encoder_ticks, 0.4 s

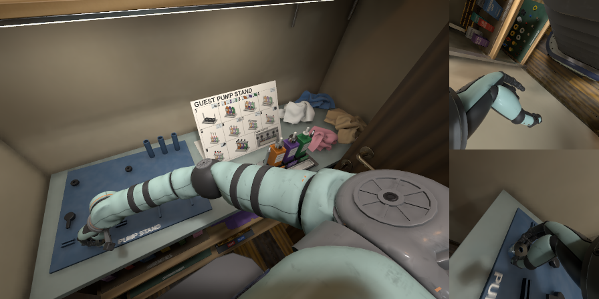R joints 66 -4 -82 51 73 -40 17, 423 199 855, 0 0 -100, 39 92 0, 27, tips 13 18 105, 20 58 105, 5 57 105. L joints -38 8 -3 86 10 -45 1, 24 327 611, -48 23 -85, -86 5 50, 39, tips 13 -4 104, 12 -75 105, 6 -36 62. Torso joints 352. Base. Head -31 46. Camera 76 -40 1482, 57 -36 -74, -52 -85 2
2799,2005,1114,2633,2873,1589,2239,27,13,18,105,20,58,105,5,57,105,1615,2134,2009,3025,2161,1539,2057,39,13,-4,104,12,-75,105,6,-36,62,352,0,0,2048,1691,2572

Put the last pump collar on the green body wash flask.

2848,2046,1103,2717,2886,1554,2316,12,14,36,101,19,49,103,5,49,103,1615,2135,2009,3025,2161,1539,2057,39,13,-4,104,12,-75,105,6,-36,62,352,0,0,2048,1691,2572
